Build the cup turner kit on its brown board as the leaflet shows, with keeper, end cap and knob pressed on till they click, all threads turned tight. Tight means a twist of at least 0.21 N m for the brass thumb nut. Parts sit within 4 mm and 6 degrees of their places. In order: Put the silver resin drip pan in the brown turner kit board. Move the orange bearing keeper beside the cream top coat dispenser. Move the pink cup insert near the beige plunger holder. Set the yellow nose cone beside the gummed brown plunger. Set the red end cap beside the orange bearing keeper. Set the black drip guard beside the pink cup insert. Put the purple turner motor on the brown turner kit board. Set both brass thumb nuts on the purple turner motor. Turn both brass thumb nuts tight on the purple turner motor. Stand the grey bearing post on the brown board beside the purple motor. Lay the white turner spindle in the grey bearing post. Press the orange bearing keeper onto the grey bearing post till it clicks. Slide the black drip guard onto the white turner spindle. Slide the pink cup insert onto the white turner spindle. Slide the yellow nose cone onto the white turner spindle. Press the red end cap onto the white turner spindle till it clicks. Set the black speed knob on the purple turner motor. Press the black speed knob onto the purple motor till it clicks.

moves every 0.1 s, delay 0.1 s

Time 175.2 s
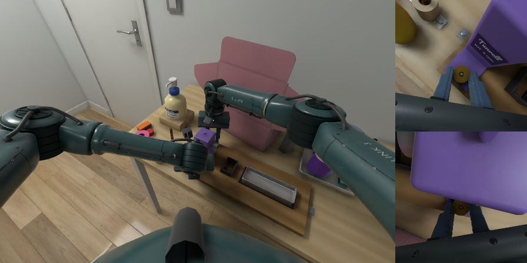C544 R514626363497598481401501516025e559558314 L498626335503587549600500493027e424556306 E497544

R499500500500543500500 L502501499500542500500
R499500500500543500500 L502501499500542500500
R499501500500542500500 L502501499499541500500
R499501500500537500510 L502501499499537499510e498473501
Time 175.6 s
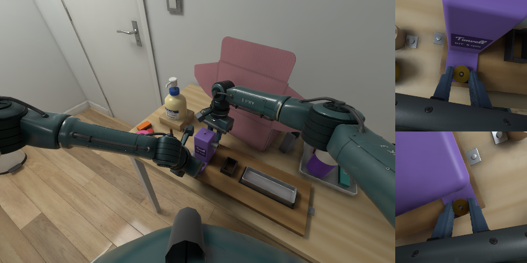C544 R515626363487598487430501572025e568559313 L498626335531587538577501436027e413548304 E497544

R499501500500509500508 L502501499500510499507e498497499
R501500501500477500500 L502501499500478500500
R501500500500461500500 L499500501500461500500
R500500500500457500500 L499499501501457500500
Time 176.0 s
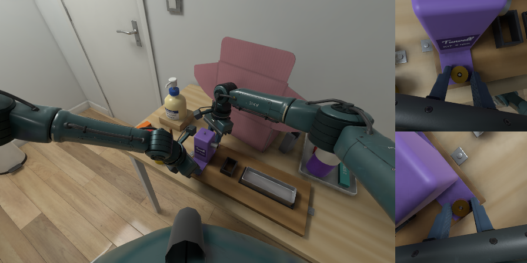C544 R514626363485598489441500581033e569559312 L498626334536588532566500425034e412546304 E497544

R500500500499457500500 L499499501501458500500
R501500500499457500500 L499500501500458500500
R501500499500457500500 L499500501500458500500
R501500500500459500489 L500500500500460500488
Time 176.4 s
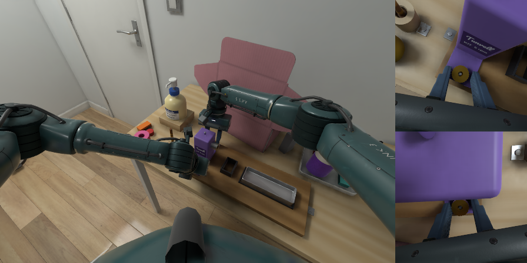C544 R514626363495598481405501530033e560558313 L498626335511587547597500478034e421555305 E497544

R500499501500473500500 L500500500500474500500
R500500500500491500500 L499500500500491500500
R499500500500514500500 L501500500500514500500
R499500500500533500500 L501500500500532500500
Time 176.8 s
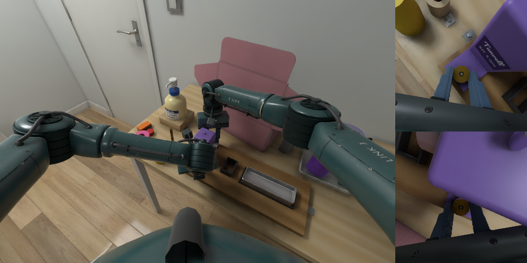C544 R515626363502598481400501491027e556557314 L498626335492587548599500517026e430559307 E497544

R499500500501541500495 L502500500500541500500
R499500500501543500500 L502500500500542500500
R499500500500543500500 L502500499500542500500
R499500500500543500500 L502500499500542499500
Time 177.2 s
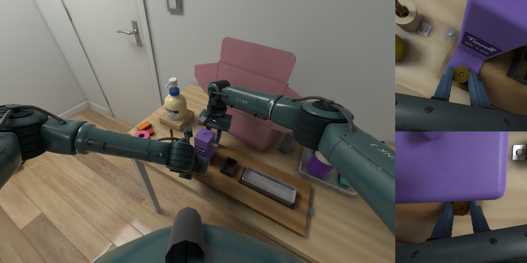C544 R514626363492598483411501545027e563558313 L498626335517587545593500464026e418554305 E497544

R499500501500542500500 L501501498500542500500
R499500501500540500510 L501501498500539500510e497473501
R499500500500513501507 L501501498500512500508e499494500
R500500500500480501500 L500500500500480500500
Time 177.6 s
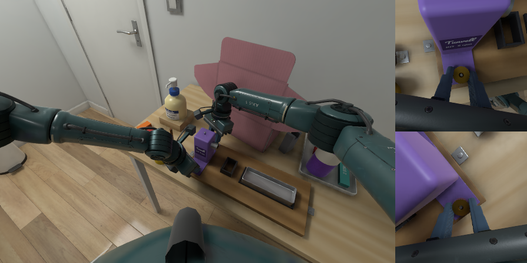C544 R514626363484598491453501588028e571559312 L498626335541587527556500417029e411544304 E497544

R501500500500462500500 L499500501500462500500
R500500500500457499500 L499499502500458500500
R501500500500457500500 L499500501500458500500
R501500500500458500500 L499500501500458500500
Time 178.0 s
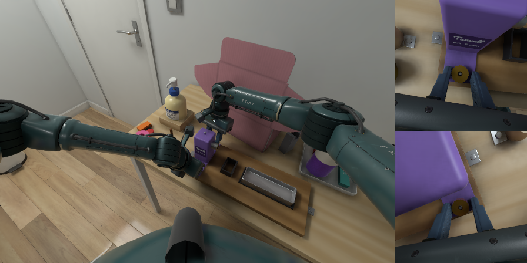C544 R514626363489598485420500560034e565559313 L498626335526587541585500448034e415552304 E497544

R501500500500457500500 L500500500500458501500
R500500500500458500488 L499500500500459501488
R500500500500471500500 L499500500501472500500
R500500500500489500500
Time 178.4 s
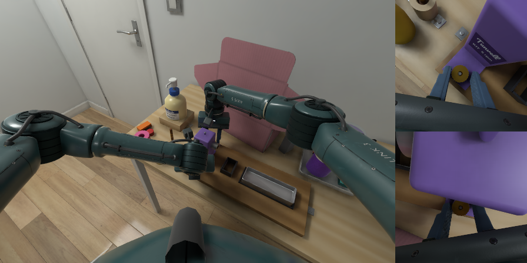C544 R514627363500598481400500501030e557558314 L498626335497588548600500507033e427559306 E497544

R499500500500512500500 L501500499500512500500
R499500500500531500500 L502500499499531500500
R499500500500541500500 L502500499499541500500
R499500500500543500500 L502500499500543500500
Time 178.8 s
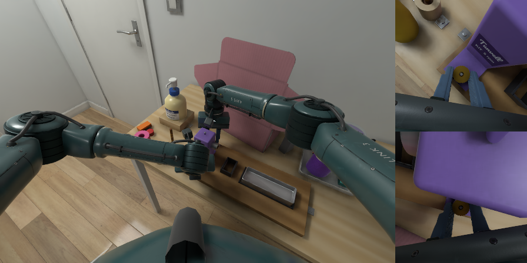C544 R514627363498598481401500512026e558558314 L498626335501587549600500496027e425558306 E497544

R499500500500543500500 L502501499500542499500
R499500500500543500500 L502501499500541499500
R499500501500543500500 L502501499500541500500
R499500501500540500510 L502501498499540500510
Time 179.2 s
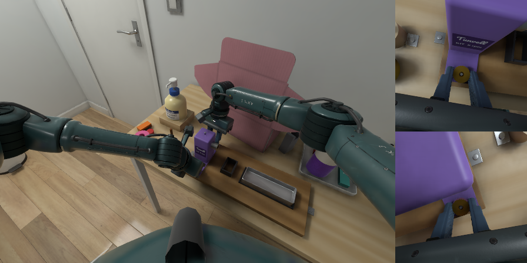C544 R515627363487598486428501569026e567559313 L498626335530587538579500438027e413551303 E497544

R499500500500516500508 L502501499499516500507
R500500500500483500500 L500500501500483500500e501513499
R501500500500463500500 L499500501501463500500
R500500500500457500500 L499499501501458500500
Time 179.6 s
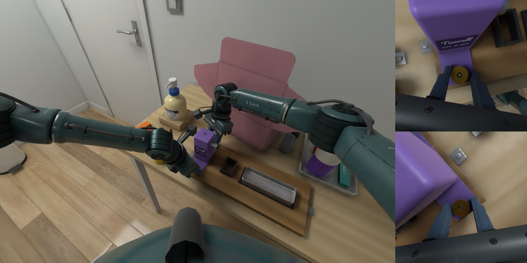C544 R514627363484598489444500583034e570559312 L498626335537588530564500423034e411548303 E497544

R501500500500457500500 L500499501501458500500
R501500500499457500500 L499500501500458500500
R500500500499457500500 L499500501500458500500
R500500500500457500488 L499500501500458500488
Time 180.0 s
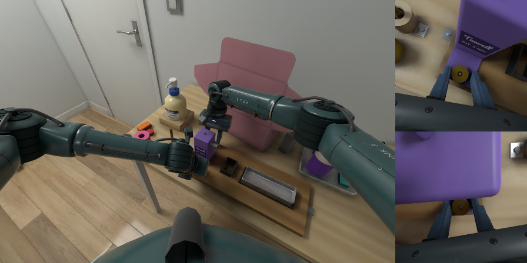C544 R514627363494598482406501533034e561558313 L498626335512587547597500475034e420557305 E497544

R501500500500470500500 L499500499500470500500
R501500500500487500500
R499500500500510500500 L501500499500510500500
R499500500501530500500 L502500499500529500500
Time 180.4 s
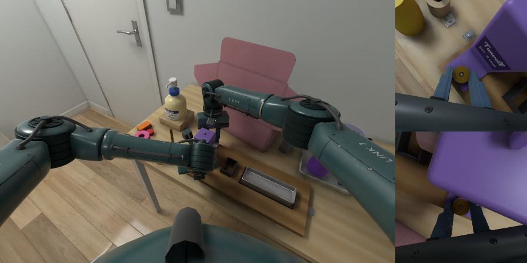C544 R514627363502598481400501492026e556558313 L498626335492587548599500516027e428561306 E497544

R499500500501540500495 L502500499500540500500
R499500500500543500500 L502500499500543500500
R499500500500543500500 L502500499500543499500
R499500500500543500500 L502500499499542499500
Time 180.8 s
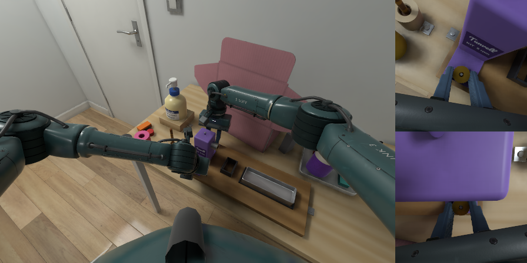C544 R515627363493598483409501542026e562558313 L498626335516587546594501467027e418556304 E497544

R499500500500543501500 L502500499499542500500
R499500500500542501500 L502501498500541500500e496468502
R499500501500530500500e513498498 L502500499500529499500e504469503
R500500501500514500500 L501500499500513500500
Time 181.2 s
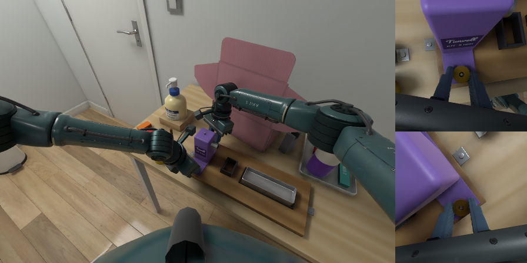C544 R514626363483598490451500587025e572560312 L498626335540587528557500418027e411546303 E497544

L501500499500503500500
hold
R500500501500499500510 L501500499500499500510
R500500501500487500509 L502500499500488500507e497514498
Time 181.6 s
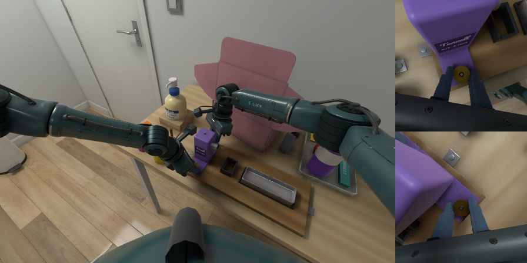C544 R514626363482598492463500593027e573559312 L498626335543587523547500412027e412541304 E497544

R501500500500470500500 L500501500500471500500e498528497
R501500500500460500500 L498501501500460500500
R500500499500457500500 L499500501500458500500
R501500500500457500500 L500499501500458500500
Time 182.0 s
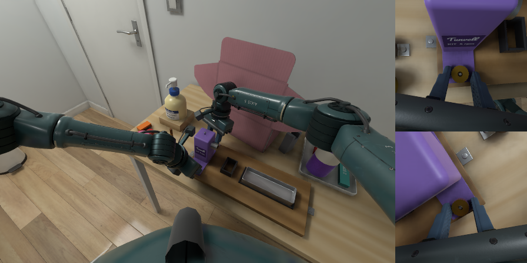C544 R514626363486598487432500573034e568558313 L498626335532587536575500434034e412550303 E497544

R501500500500457500500 L500500501500458500500
R501500500500458500500 L499500501501458500500
R500500500500458500488 L499500500500459500488
R500500500500469500500 L499500499500470500500
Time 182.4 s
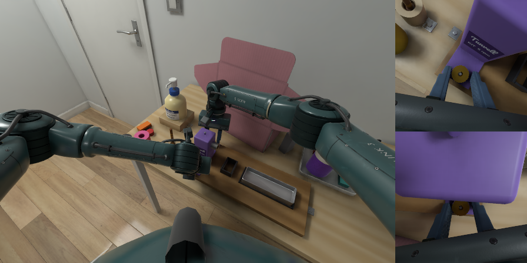C544 R514627363497598481402500518034e559558314 L498626335505587549600500490034e423558305 E497544

hold
R499500500500510500500 L501500500500510500500
R499500500501529500500 L501500500500529500500
R499500500501540500495 L502500500500540500500
